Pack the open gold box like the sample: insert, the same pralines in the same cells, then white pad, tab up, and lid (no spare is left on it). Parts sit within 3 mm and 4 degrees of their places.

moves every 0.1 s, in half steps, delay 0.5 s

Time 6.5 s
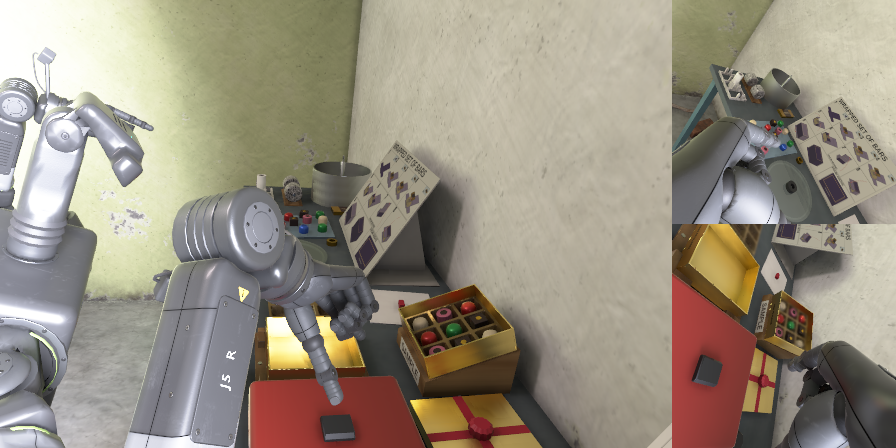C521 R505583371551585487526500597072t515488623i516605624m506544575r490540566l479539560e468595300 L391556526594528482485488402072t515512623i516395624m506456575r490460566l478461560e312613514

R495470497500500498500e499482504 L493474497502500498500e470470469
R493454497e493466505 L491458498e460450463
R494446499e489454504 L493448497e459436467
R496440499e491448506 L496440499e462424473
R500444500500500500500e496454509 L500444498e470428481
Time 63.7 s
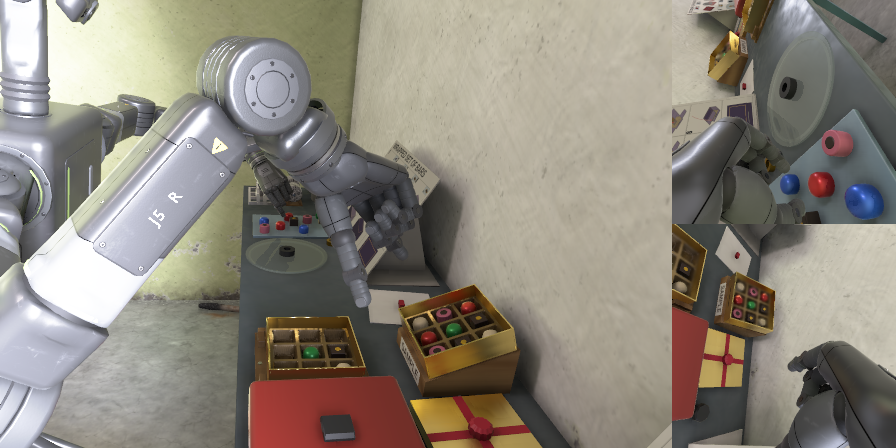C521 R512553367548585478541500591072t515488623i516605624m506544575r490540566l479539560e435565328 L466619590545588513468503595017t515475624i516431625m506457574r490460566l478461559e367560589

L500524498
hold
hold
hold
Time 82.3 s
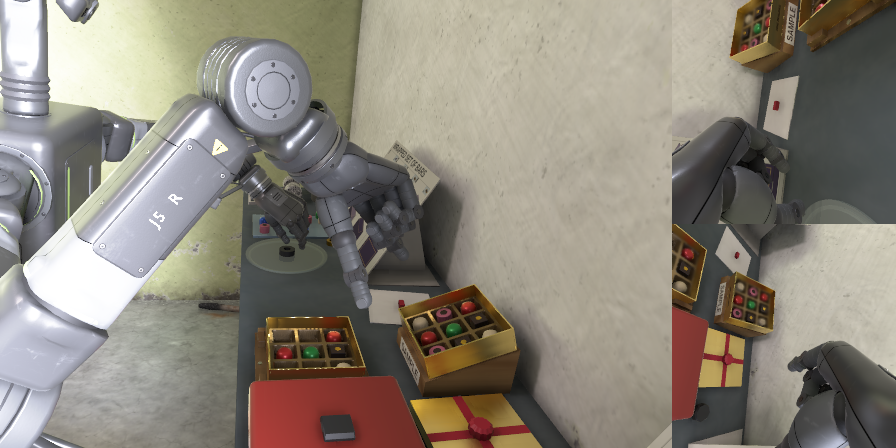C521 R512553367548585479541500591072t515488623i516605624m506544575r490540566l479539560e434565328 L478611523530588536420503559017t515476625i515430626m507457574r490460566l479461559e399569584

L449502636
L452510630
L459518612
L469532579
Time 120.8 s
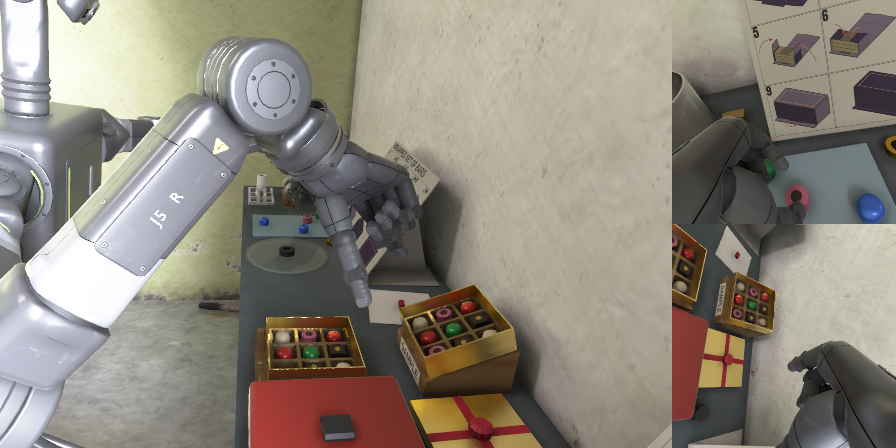C521 R512553367548585478541500591072t515488623i516605624m506544575r490540566l479539560e435565328 L485619608518592466409503460021t515478624i515428626m506456574r490460566l479461559e381572587

hold
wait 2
L498514500
L498530500
L500540498
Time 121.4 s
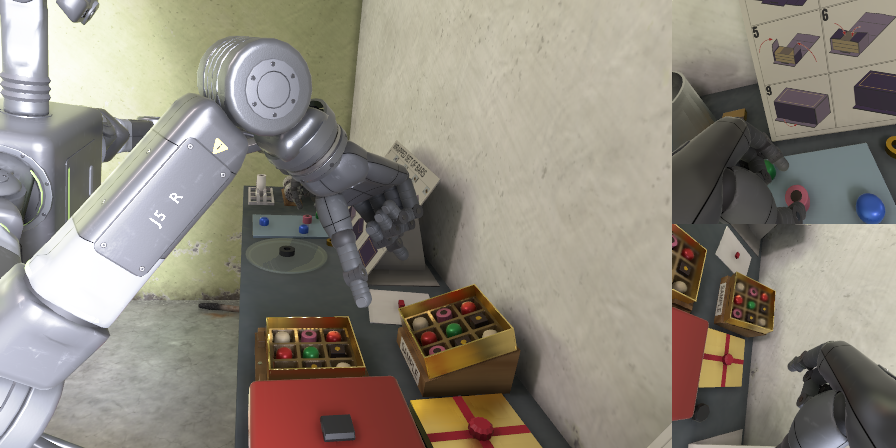C521 R512553367548585478541500591072t515488623i516605624m506544575r490540566l479539560e435565328 L485619608518592466409503459021t515478624i515428626m506456574r490460566l479461559e381572587

L500534498
L500522498
hold
hold
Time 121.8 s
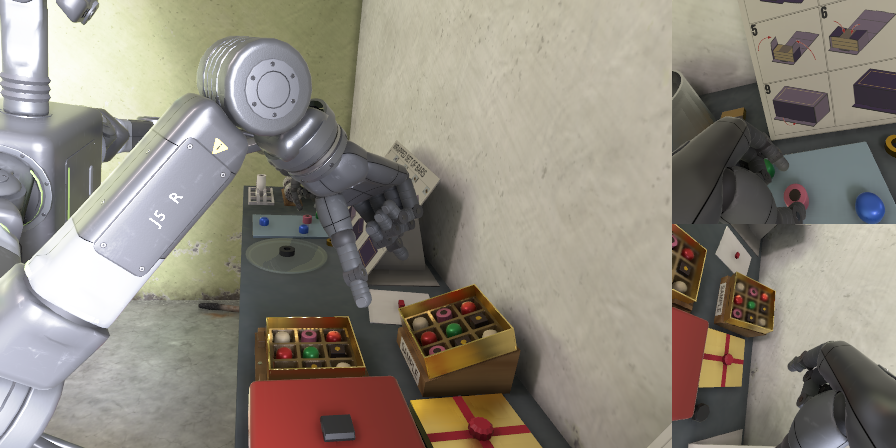C521 R512553367548585478541500591072t515488623i516605624m506544575r490540566l479539560e435565328 L484622608518593466409503459021t515478624i515428626m506456574r490460566l479461559e381573587

hold
Lt501495501i500506500
hold
Lt500495500i500506500
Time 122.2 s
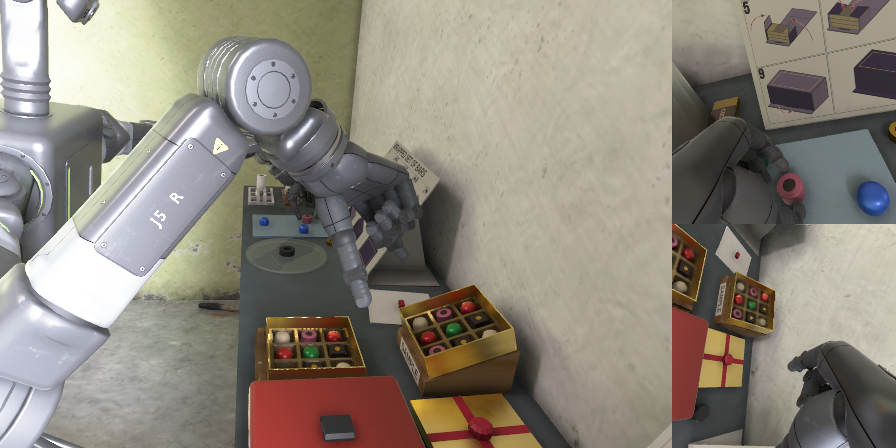C521 R512553367548585478541500591072t515488623i516605624m506544575r490540566l479539560e435565328 L485627608518592466409503459021t515478624i515428626m506456574r490460566l479461559e382574587

Lt500494500i500506500
Lt500494500i500506500
Lt500497499i500504499
Lt501493497i501508497m500500497r500500498l500499498
Lr500500497l501500497
L500484498t500490498i501509498m500500497
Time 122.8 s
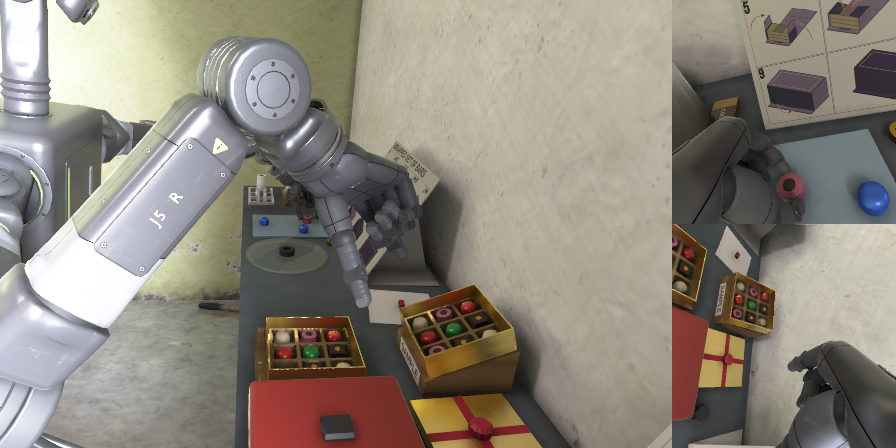C521 R512553367548585478541500591072t515488623i516605624m506544575r490540566l479539560e435565328 L485627608518593466409503459014t515474625i515433626m506456574r490460566l479461559e382574587

L500462498m500500497r500500497l501499498
L499434486502504500500m500500497r500500497l500500498
L499416462500510500500
L500424427500516500500t501491498m500500497r500500497l500500498
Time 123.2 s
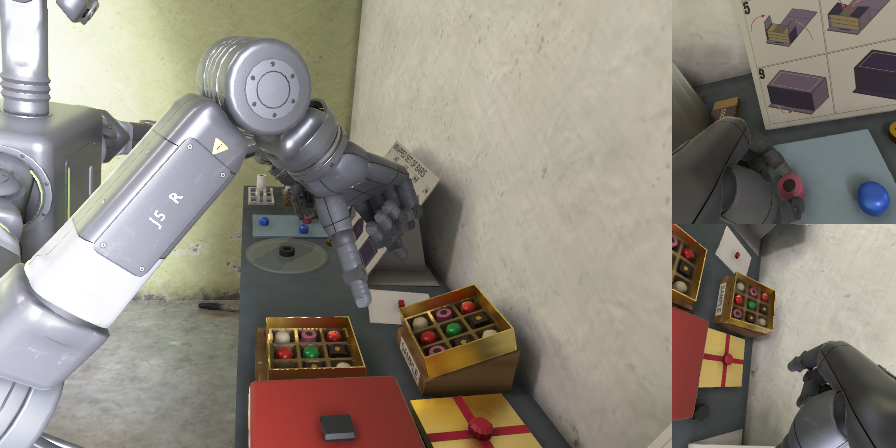C521 R512553367548585478541500591072t515488623i516605624m506544575r490540566l479539560e435565328 L485627608518593466409503459012t515473624i515436625m506456573r490460565l478461558e382574587

L501452392500518500500
L503480367500520500500
L501494359500522500500m500500497r500499499l500499499
L502498361498522500500e504500499
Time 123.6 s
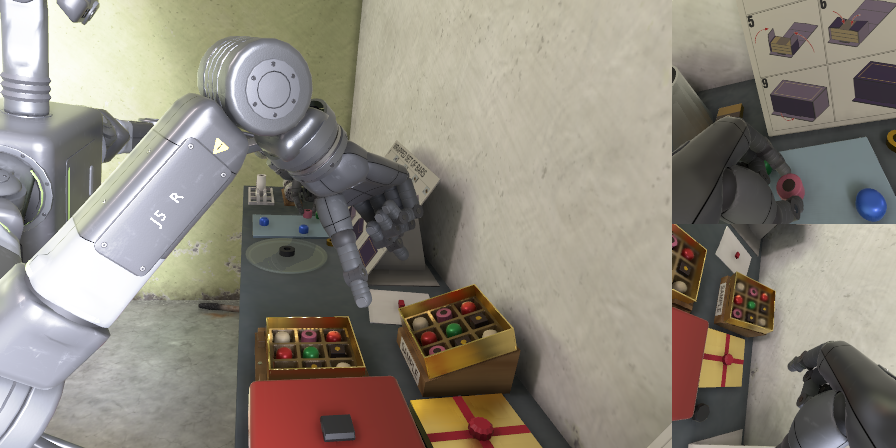C521 R512553367548585478541500591072t515488623i516605624m506544575r490540566l479539560e435565328 L485619606517593467408503461011t514472624i515436626m506456569r490460561l479460555e380571588

L502498361498524500500e518502499
L503498359498524500500t502491498r500499499l500499499
L503498359500524500500
L503498359500524500500
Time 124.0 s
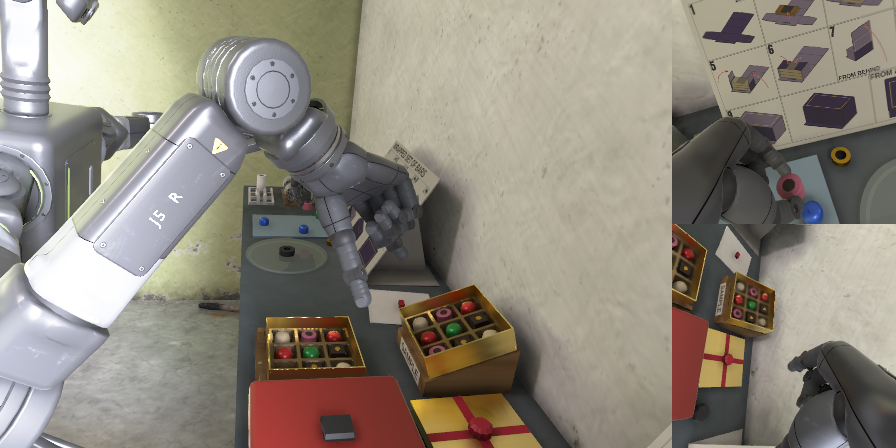C521 R512553367548585478541500591072t515488623i516605624m506544575r490540566l479539560e435565328 L485610584513593465404503473011t514472624i515436626m507456567r490460559l479460554e377569588

L502498361500526500500
L502498363498526500500
L502498361498526500500
L502498361500526500500
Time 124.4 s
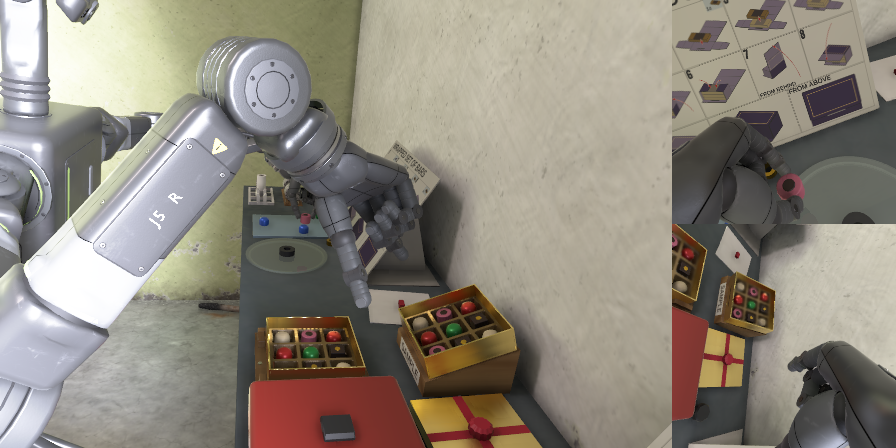C521 R512553367548585478541500591072t515488623i516605624m506544575r490540566l479539560e435565328 L485611556507593463401503489011t515472625i515436626m507456565r490459558l478459553e382571587

L501498359500526500500e581528464
L503498359500526500500e585524457
L502498361498526500500
L502498361498524498500
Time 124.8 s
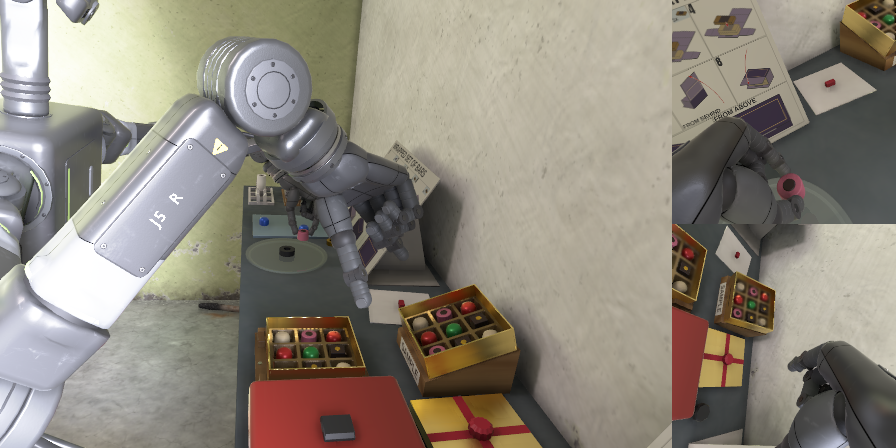C521 R512553367548585478541500591072t515488623i516605624m506544575r490540566l479539560e435565328 L485610528500593462400503506011t515472625i515436626m507456564r490458558l478459552e393577584

L502498363500524498500
L502496361500524498500
L500496364500522500500
L500496362500520500500e580506409
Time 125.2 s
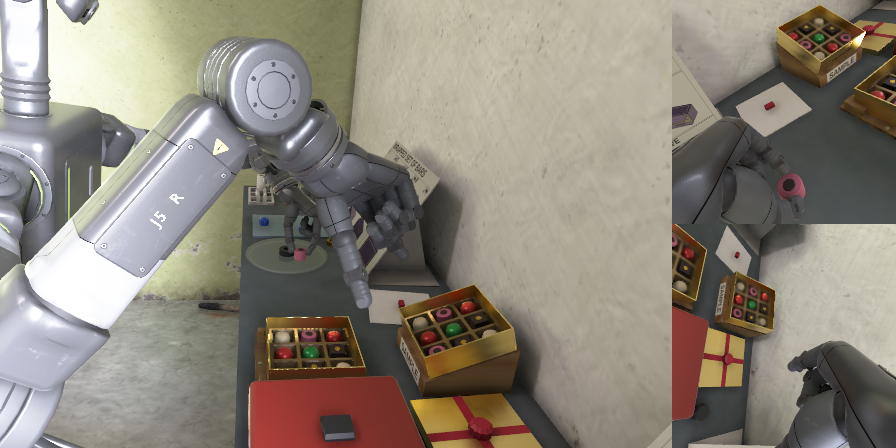C521 R512553367548585478541500591072t515488623i516605624m506544575r490540566l479539560e435565328 L486611500493593463403502524011t515472625i515436626m507456564r490458558l478459552e411583575

L500498362500520500500e575502404
L502498363500520498500e568500397
L500498364498518498500e561500392
L500502376498514498500
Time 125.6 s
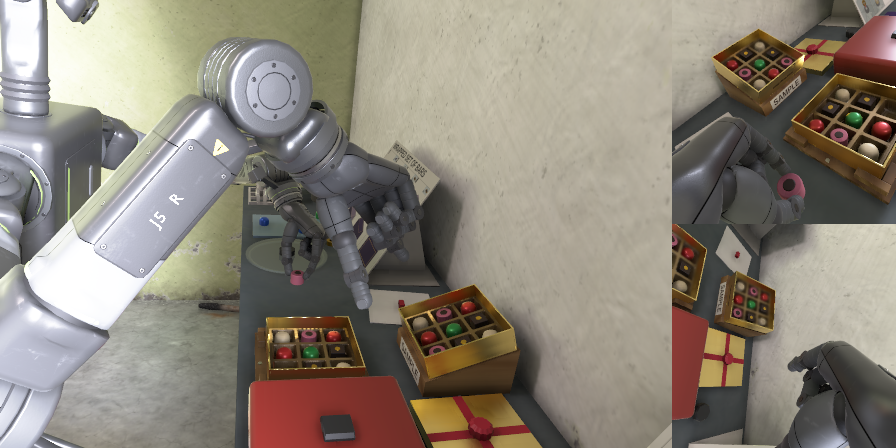C521 R512553367548585478541500591072t515488623i516605624m506544575r490540566l479539560e435565328 L486611472487593465408503540011t515472625i515436626m507456564r490458558l478459552e428587560

L498516396500512500500
L500530427500508498500t500492498m500499500r499499500
L499546464
L498550490
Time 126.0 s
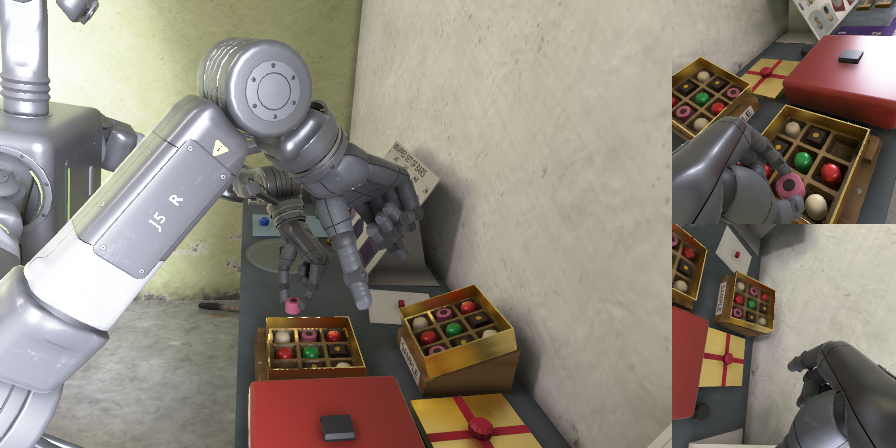C521 R512553366548585479541500591072t515488623i516605624m506544575r490540566l479539560e435565328 L487611444482593467415502553011t515472625i515436626m507456564r490458558l478459552e442587539

L498546500
L498530502
L498514502
hold
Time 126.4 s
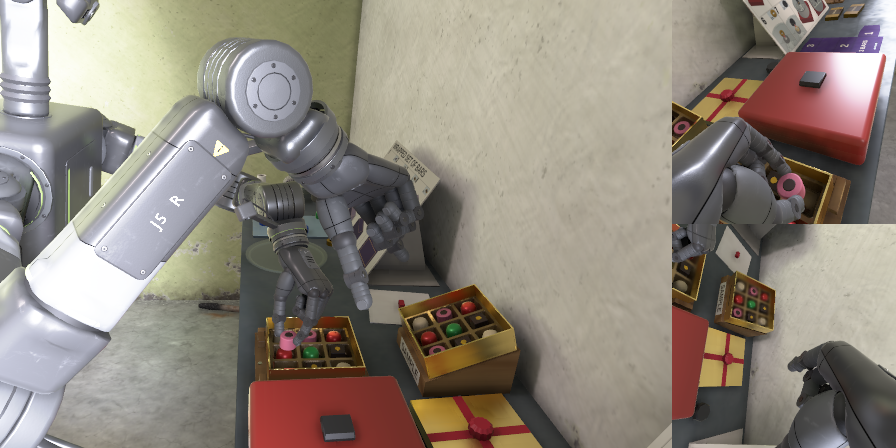C521 R512553366548585479541500591072t515488623i516605624m506544575r490540566l479539560e435565328 L487615425480593469419502559011t515472625i515436626m507456564r490458558l478459552e446590526

hold
hold
hold
hold
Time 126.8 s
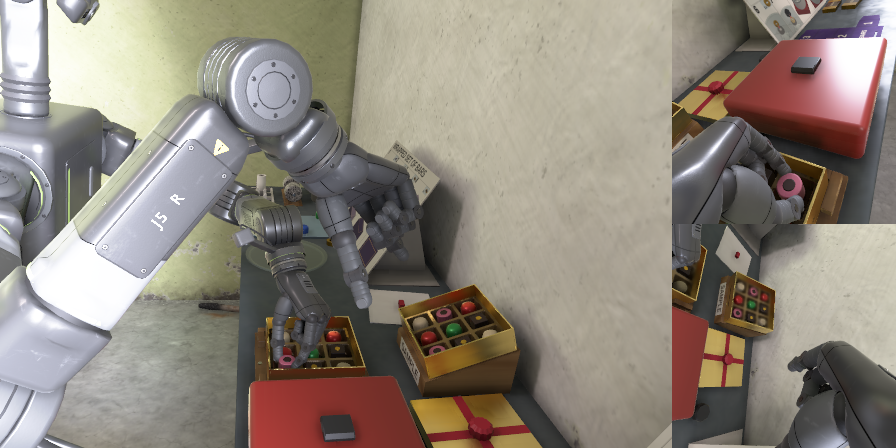C521 R512553367548585479541500591072t515488623i516605624m506544575r490540566l479539560e435565328 L487623424480593468419503559012t515472625i515436626m507455564r489458558l478459552e444593525

L496498503
L497498505
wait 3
L496498501t500496499i501505499
L496498499t499500500i500501500
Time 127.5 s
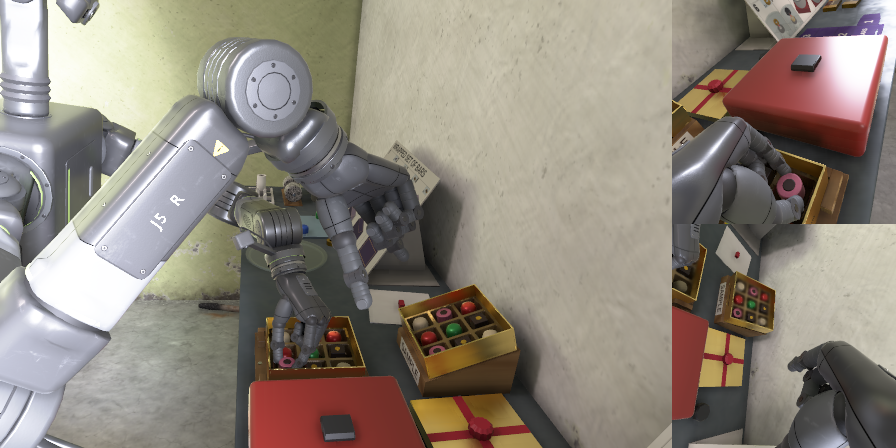C521 R512553366548585479541500591072t515488623i516605624m506544575r490540566l479539560e435565328 L487624424480593468419503559012t515472625i515436626m507455564r489458558l478459552e444594526

L496500499t500501500i500499500
Lt500501500i500498500
Lt501502500i500498500
Lt501503500i500497500
L498494502t501504500i500496500m500500502r500501502l500500502
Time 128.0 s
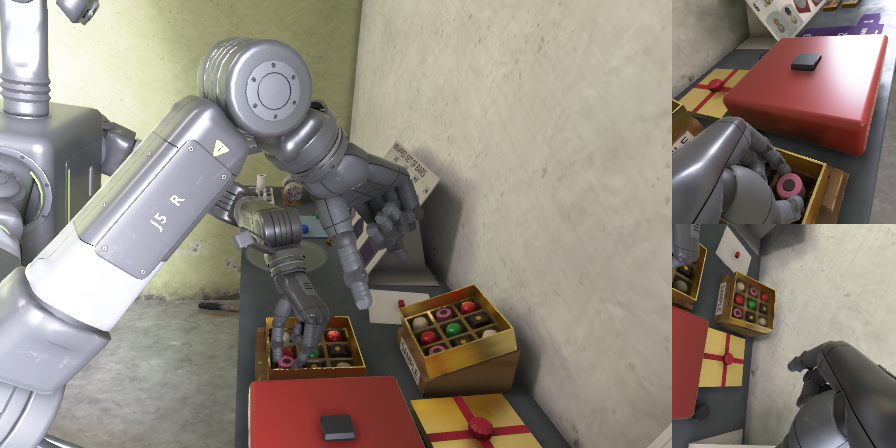C521 R512553366548585479541500591072t515488623i516605624m506544575r490540566l479539560e435565328 L486624425480593468419503559013t515473625i515435626m507455564r489458558l478459552e444594526

L498490502t500502500r501502504l501503503
L498484502m500501507r501502504l501502504
L498480500m500501507r500502504l500501502
L498484500m500501507r500501503l500500502
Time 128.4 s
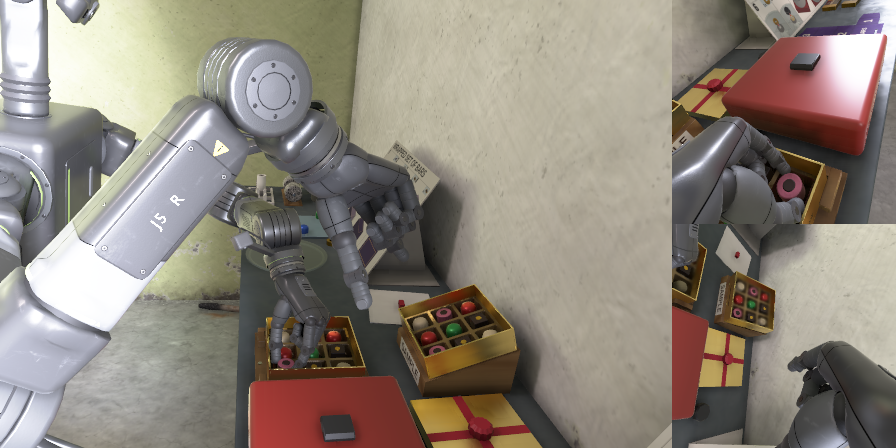C521 R512553366548585479541500591072t515488623i516605624m506544575r490540566l479539560e435565328 L486624424480593468419503559016t515475625i515432626m507455564r489458558l478459552e444594526

Ll500500502
Lr500500502
Ll501500502
hold
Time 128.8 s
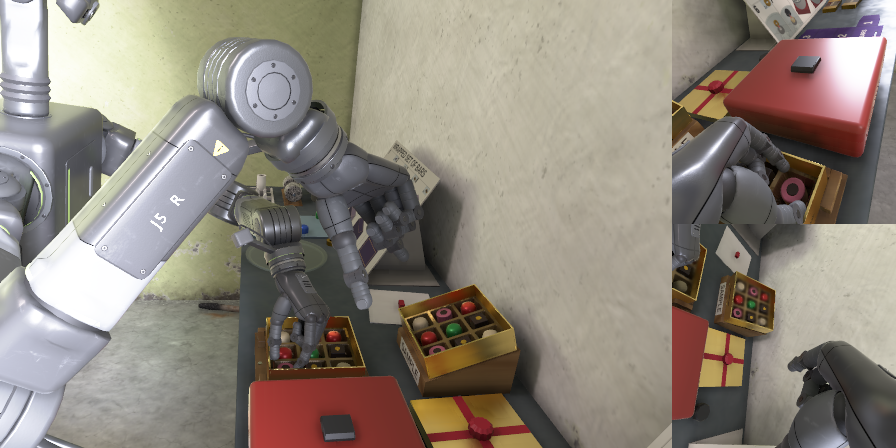C521 R512553367548585479541500591072t515488623i516605624m506544575r490540566l479539560e435565328 L486622424480593468419503559020t515477625i515429626m507456570r490460562l478461556e444593526

L498484502t500501500i500499500r500499501
L496462503502502498500r500499501l500500501
L506444519504508491500
L521444547511520482500i500500499
L540460580515530471500i500500499
L552484600520536466500e493464558
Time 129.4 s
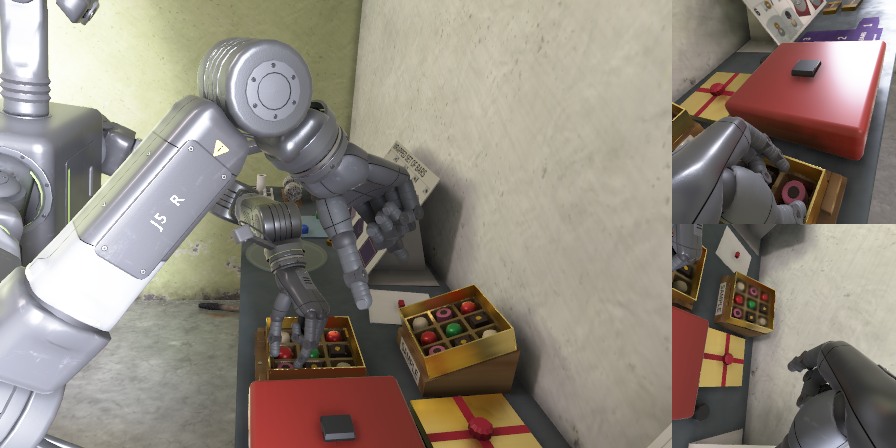C521 R512553366548585479541500591072t515488623i516605624m506544575r490540566l479539560e435565328 L486621424480593468419503559019t515477625i515429626m507457574r490461565l479461559e445592526

L560504609521538463500e487472558
L566510609521540461500
L570510607523542459500
L575510604522542457500
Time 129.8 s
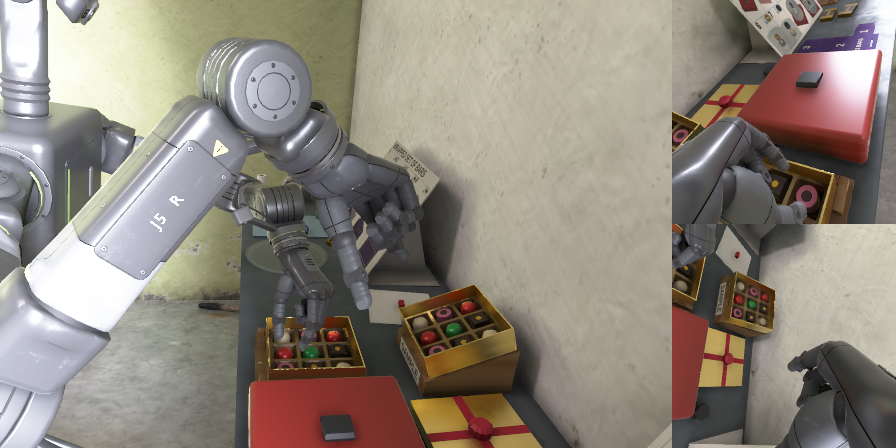C521 R512553366548585479541500591072t515488623i516605624m506544575r490540566l479539560e435565328 L489611430486596474425507566020t515478625i515428626m507457574r490460566l479461559e446585531

L579510601523540459500
L583512602521538461500
L587510599519536464500
L588510597518532468500
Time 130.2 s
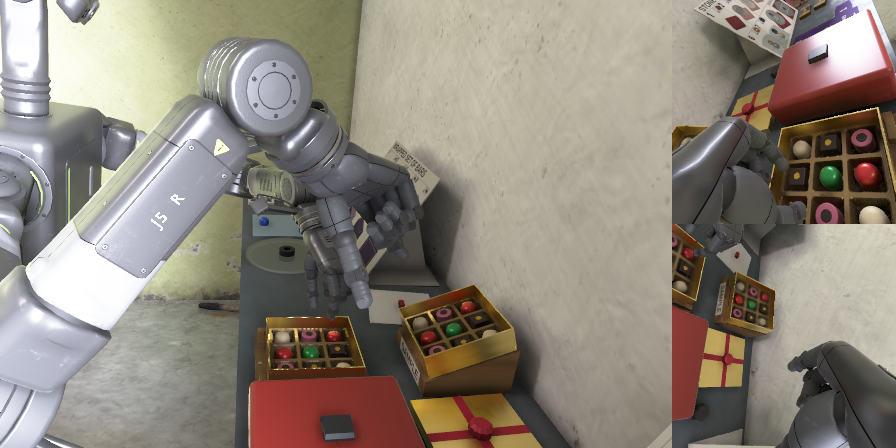C521 R512553367548585479541500591072t515488623i516605624m506544575r490540566l479539560e435565328 L503612452507599489448513584021t515478625i515428625m507457574r490460566l479461559e443581542

L584514588517528472500
L579520582515526473500
L559528562512522479500
L534536540508514486500
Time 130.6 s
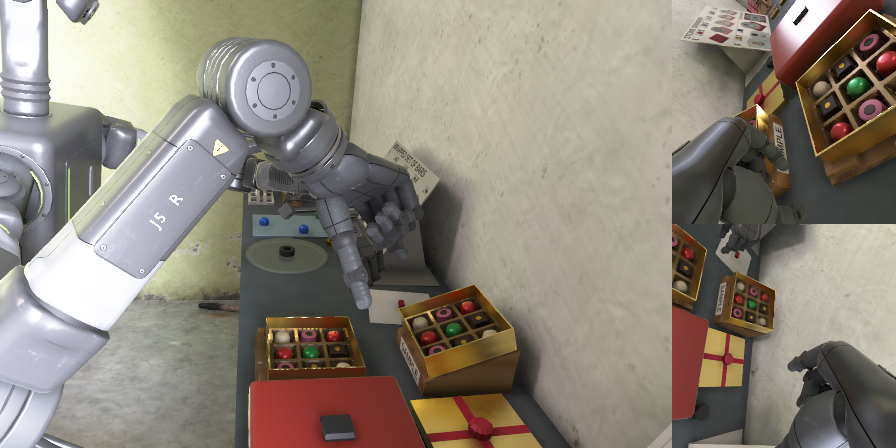C521 R512553367548585479541500591072t515488623i516605624m506544575r490540566l479539560e435565328 L521614473532595498476510597021t515478625i515428625m507457574r490460566l479461559e442580545

L514530518
L502516508501502496500
hold
hold
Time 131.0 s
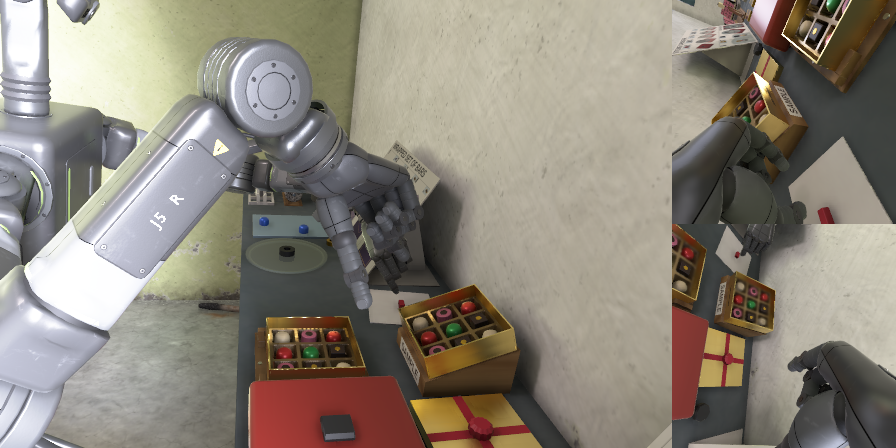C521 R512553366548585479541500591072t515488623i516605624m506544575r490540566l479539560e434565328 L538618490549587500496503600021t515478625i515428625m507457574r490460566l479461559e445580539

hold
L498514500
L498530500
L496538501
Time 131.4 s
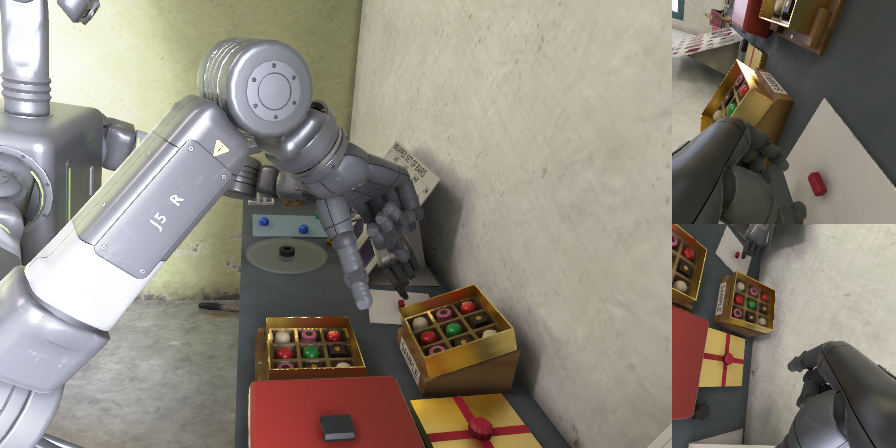C521 R512553366548585479541500591072t515488623i516605624m506544575r490540566l479539560e434565328 L541623493553585499501500600021t515478625i515428625m507457574r490460566l479461559e445582537

L496534503
L498520500
L498506500
hold
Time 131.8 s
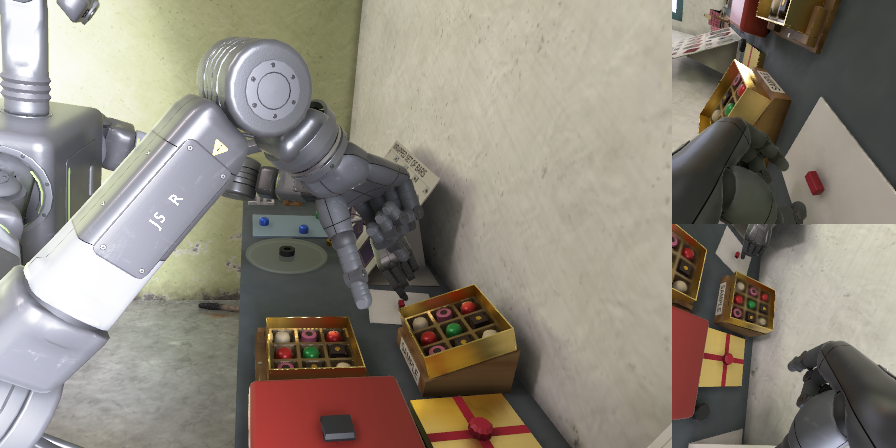C521 R512553366548585479541500591072t515488623i516605624m506544575r490540566l479539560e434565328 L541626493553585500501500600021t515478625i515428625m507457574r490460566l479461559e445583536

hold
Lt500494499i500504500
hold
Lt500494500i500504500
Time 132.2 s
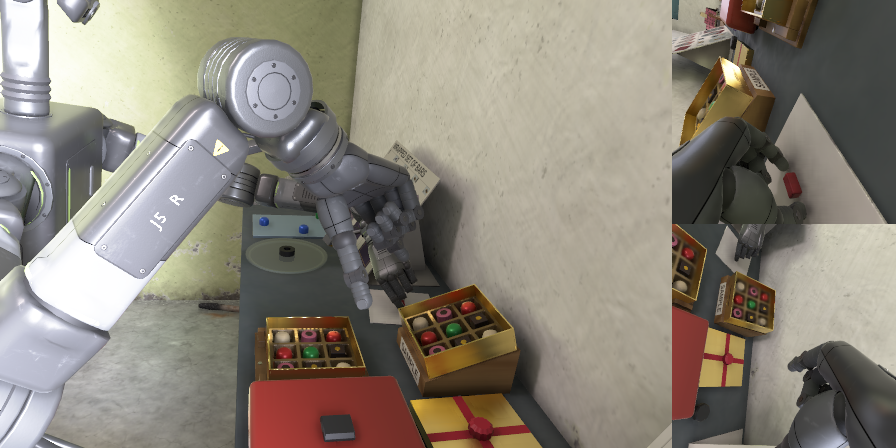C521 R512553366548585479541500591072t515488623i516605624m506544575r490540566l479539560e434565328 L541631493553585500501500600021t515478625i515428625m507457574r490460566l479461559e444585535

Li500504500
Lt500497500i500504500
Lt500496500i500504500
Lt500495500i500504500
Lt500498499i500502499
Lt501494498i501506498m500500498r500500498l500500498
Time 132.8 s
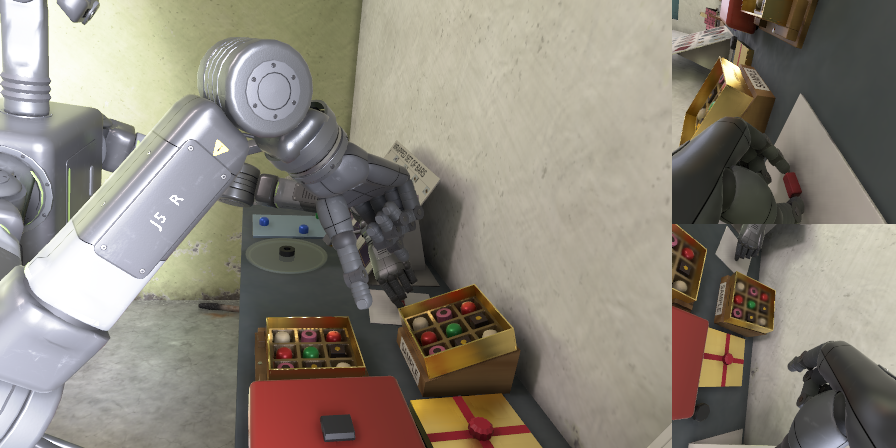C521 R512553367548585479541500591072t515488623i516605624m506544575r490540566l479539560e434565328 L541631493553585500501500600013t515473624i515432625m507457574r490460566l479461559e444585535

Lt501493498i501508498m500500497r500500497l501500497
L498484502t501492498e503488506
L498462500m500500497r500500497l501499497e502478512
L496432501500498500500i501508498m500500497r500500497
L494408499500496498500m500500497l500500498
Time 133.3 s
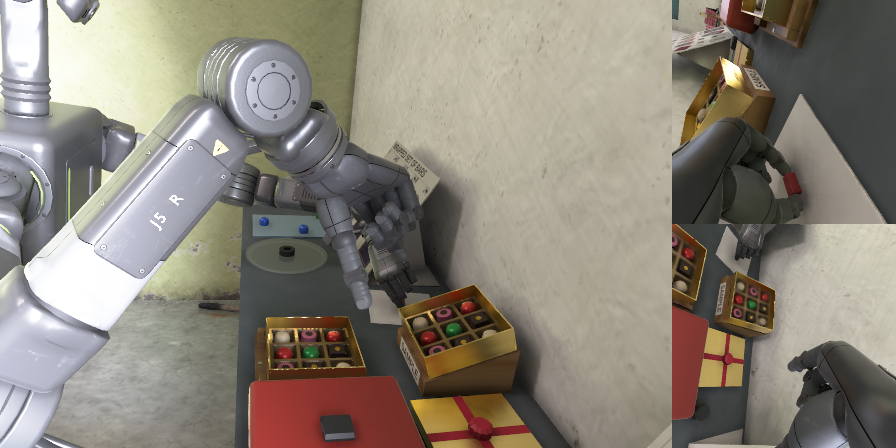C521 R512553367548585479541500591072t515488623i516605624m506544575r490540566l479539560e434565328 L541631493553585500501500600010t515471624i515435625m507456574r490460566l479461559e444585535

L482396493498496498500m500500497r500500497l500500498
L466394482498496498500
L449406467498494498500m500500497r500499497l500499498
L434424452498492498500e482474542
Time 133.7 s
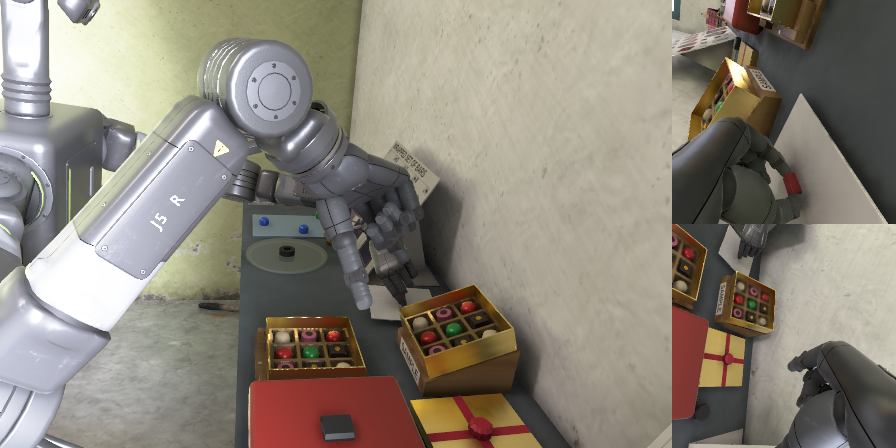C521 R512553367548585479541500591072t515488623i516605624m506544575r490540566l479539560e435565328 L541624493553585500500500600009t515470624i515435625m507456570r490460562l479460555e445582537

L424446435497492496500m500500497l500499498
L422466423497492496500r499499498
L424486415498494498500
L430502410496494499500m500499498l500499499
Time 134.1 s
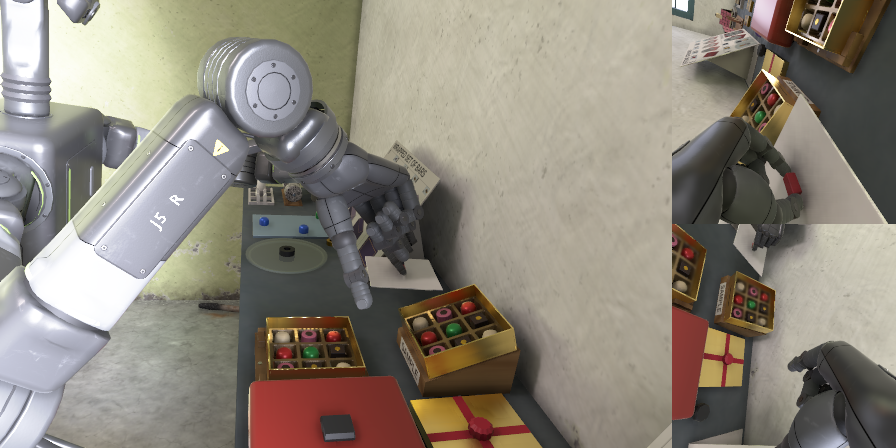C521 R512553367548585479541500591072t515488623i516605624m506544575r490540566l479539560e435565328 L536604490554584501497501600009t515470624i515436625m507456567r490460559l479460553e443575545

L431516409496494499500r500498499
L433526409498494498500
L437532408498496498500
L440538410498496498500
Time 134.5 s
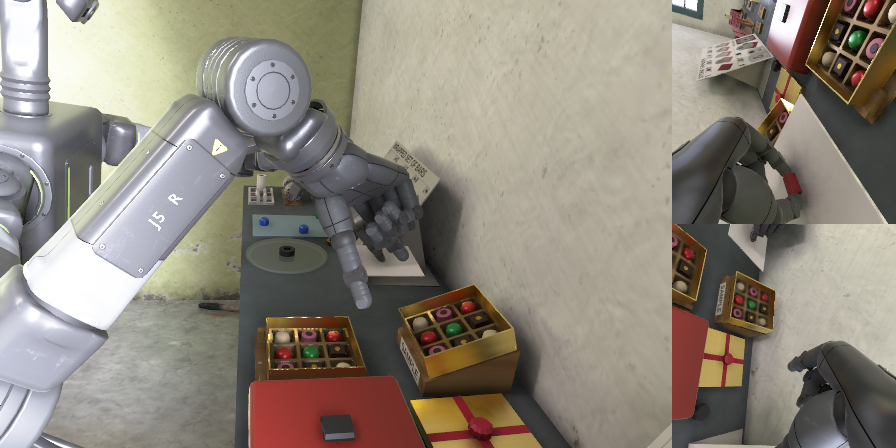C521 R512553366548585479541500591072t515488623i516605624m506544575r490540566l479539560e434565328 L521597475556583503492502600009t515470624i515436625m507456564r490459556l478459551e440573550

L442540413498496498500
L443540415498496498500e516530446
L452540430
L467538454500498500500
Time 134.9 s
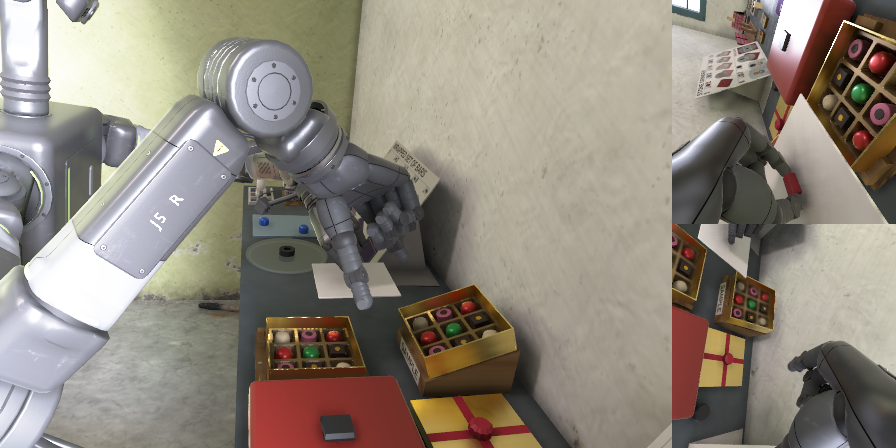C521 R512553366548585479541500591072t515488623i516605624m506544575r490540566l479539560e434565328 L508602456557582504488504599010t515470624i515436625m507455562r490457556l478458551e442577545

L483528477
L493514493
hold
hold
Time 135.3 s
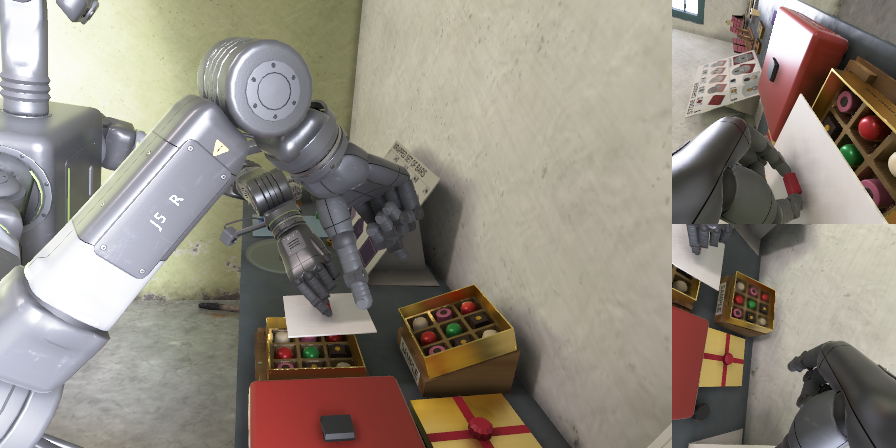C521 R512553366548585479541500591072t515488623i516605624m506544575r490540566l479539560e435565328 L498610440557582504485505599010t515470624i515436625m507455562r490457556l478458551e445583535

hold
L496502501
L496508503502502498500
L496512503
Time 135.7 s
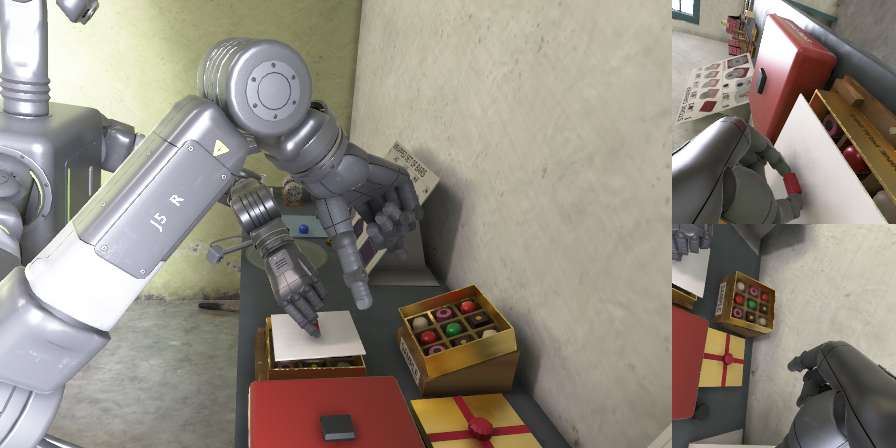C521 R512553367548585479541500591072t515488623i516605624m506544575r490540566l479539560e435565328 L496614437557582505485505599010t515470624i515436625m507455562r490457556l478458551e445586533

L495512505
L491510506
L489506508
L493506505503500504500
L498508502503500507500
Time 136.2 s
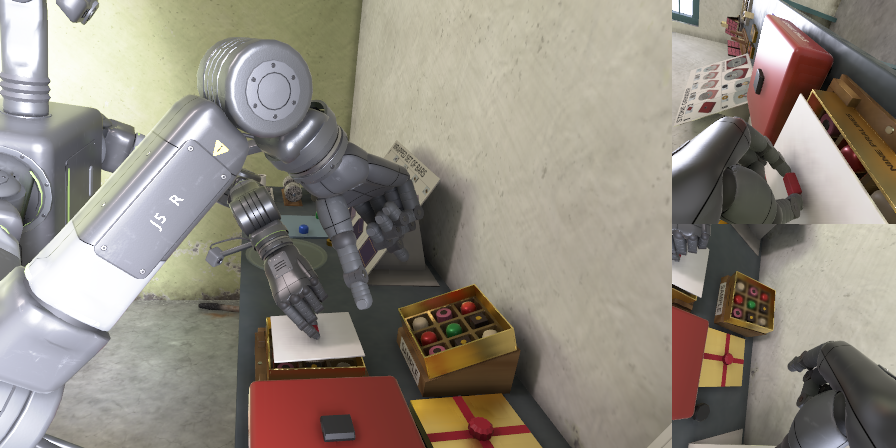C521 R512553366548585479541500591072t515488623i516605624m506544575r490540566l479539560e435565328 L495616437558581505486505599010t515470624i515436625m507455562r490457556l478458551e444587533

L502512498506500509500
L504514497506500509500
L502514498
L500512500502500502500
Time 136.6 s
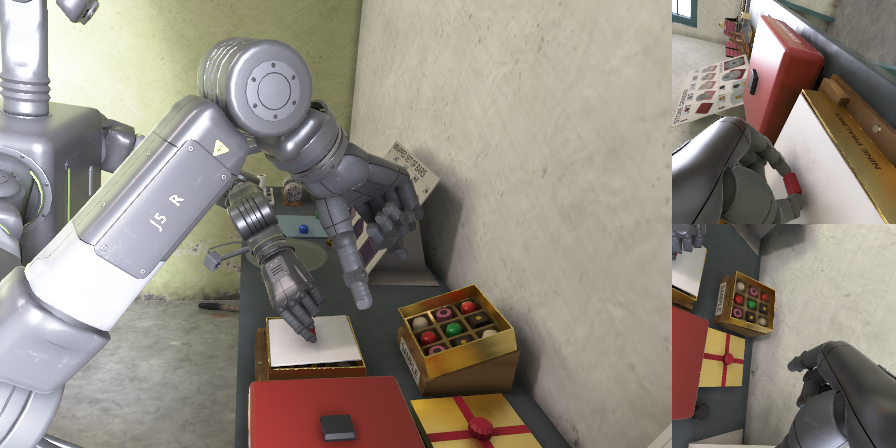C521 R512553367548585479541500591072t515488623i516605624m506544575r490540566l479539560e435565328 L494618438557582505486504599010t515470624i515436625m507455562r490457556l478458551e444588534

hold
hold
hold
R511514512t500503501i500498501 Lt500494499i501506499
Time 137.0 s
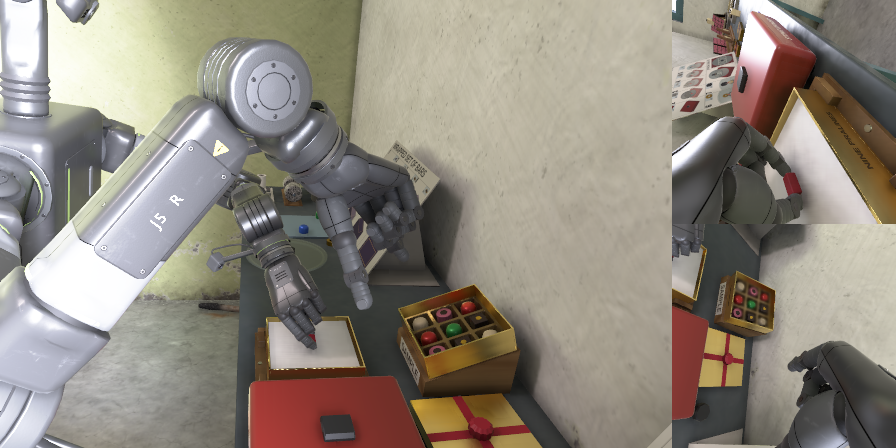C521 R512553366548585479541500591072t515488623i516605624m506544575r490540566l479539560e435565328 L495621437552585508486500599010t515470624i515436625m507455562r490457556l478458551e445587531

R525532522t500508501i499492501 Lt500498500i500502500
R541556535t500511501i499489501 L498498502t500501500i500499500
R553566541t500511501i500488501 Lt500501500i500499500
R558576546t500512500i500487500 Lt500502500i500498500
R560578547t500512500i500487500 Lt500502500i500498500
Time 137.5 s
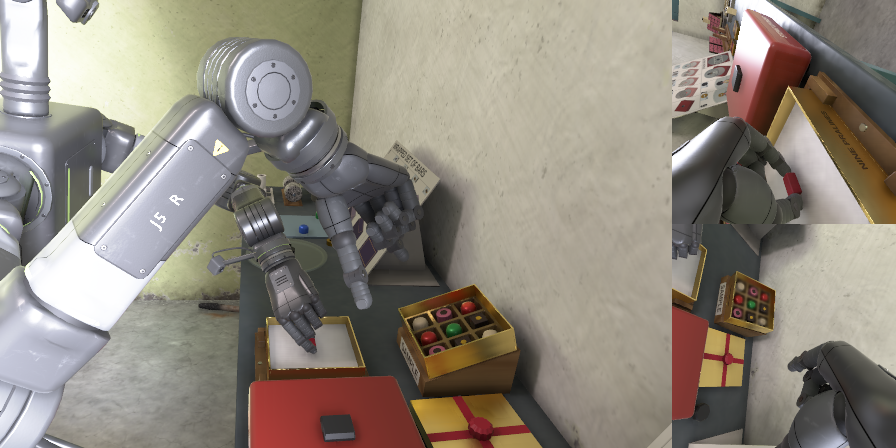C521 R512553367548585479541500591072t515488623i516605624m506544575r490540566l479539560e435565328 L495622437552585509486499599010t515470624i515436625m507455562r490457556l478458551e445588531

R560578547t500511500i500488500 Lt500504500i500496500
R558578548t500511500i500495500 L498494500t500504500m500501504r500501502l500501501
R558578548t500504500i500495500 L498476500m500502507r500502506l501503503
R560578547t500503500 L497454505t500502500i500499500m499501509r500501504l500502504
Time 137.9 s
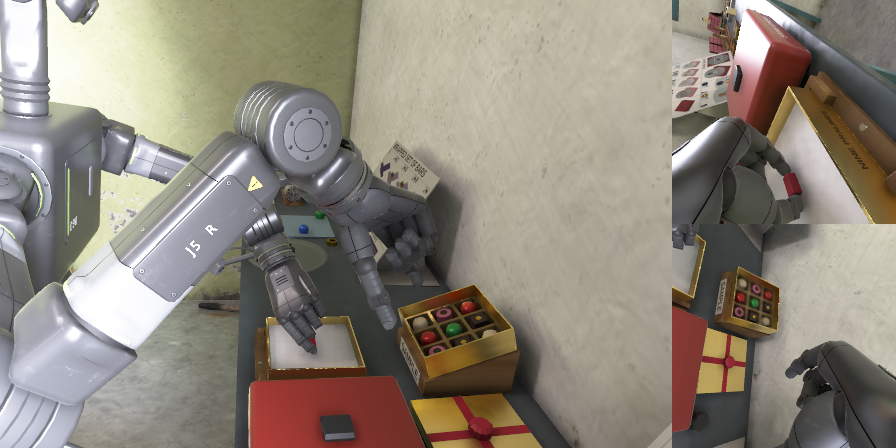C521 R521565373548585479541500591054t515500625i515593625m506544575r490540566l479539560e439571332 L495622437552585508486499599012t515472624i515434626m507455562r490457556l478458551e445588531

R560576545t500502500 L494438524r500503505l501502506
R558576546i500496500m500500499l500500499 L493436548m499499505r500502504
R558578548t500501500i500499500 L492450577m500500502l501500504
R558578548t500502500i500497500 L490470598m500500502r500500502l500500502
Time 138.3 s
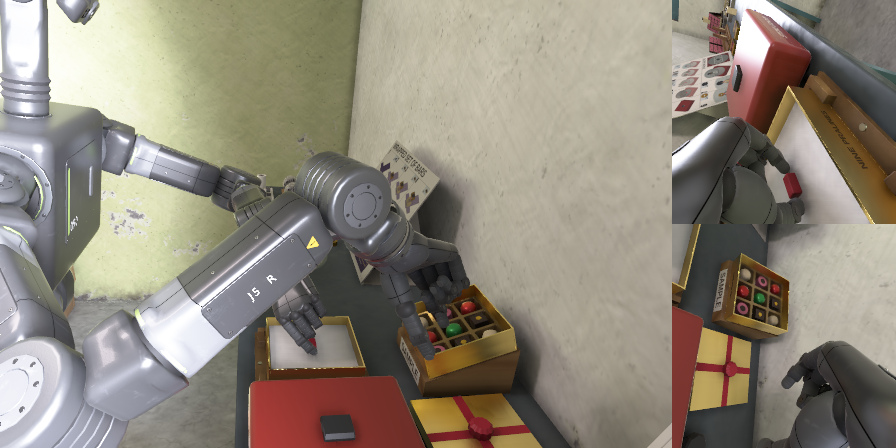C521 R534582382547585479541500591034t515513625i515580625m506544575r490540566l479539560e446578340 L495622437552585509486499599018t515476624i515430626m507456564r490458557l478458551e445587531

R553580543t500501500i500501500 L489486610r500500502l500500502
R546578536 L489492610
R529566525m500500501 L488496608r500499501e441486587
R515548513i500501500 L488496608r500499501
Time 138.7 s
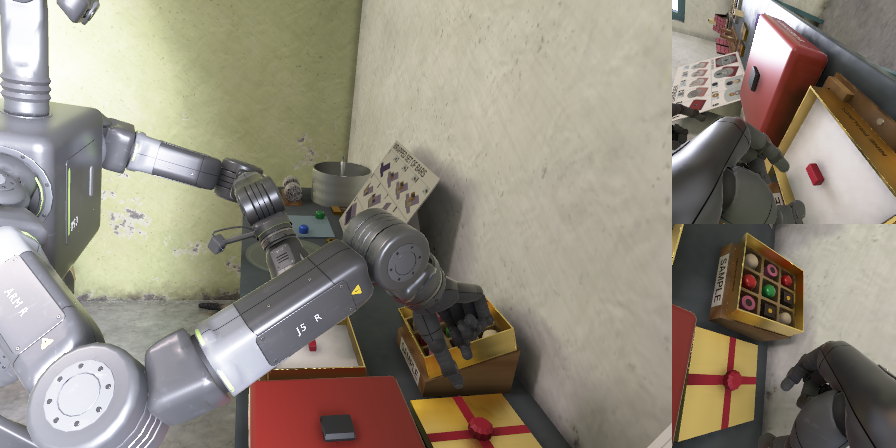C521 R547598391547585479541500591029t515516625i515576625m506544574r490540566l479539560e452584350 L494610443553585508486499599019t515477624i515429626m506457572r490461563l479461557e444581539

R503526504 L489494610
L488496608
R498498500 L488496606
R498496500500498500500 L489496602
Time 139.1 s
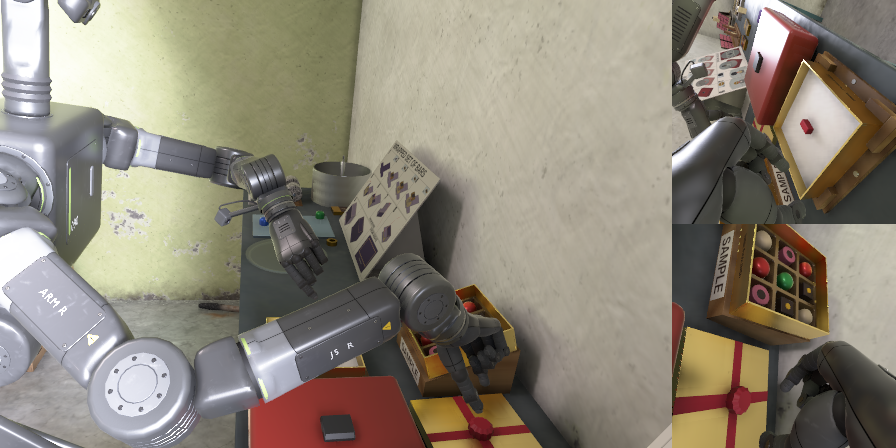C521 R557614399547585479541500591029t515517625i515577625m506544574r490540566l479539559e457589360 L493608464553585508486499599019t515477624i515429626m506457574r490461565l479461559e434579557

L492496587
R498496500 L493498567
L495498536
hold
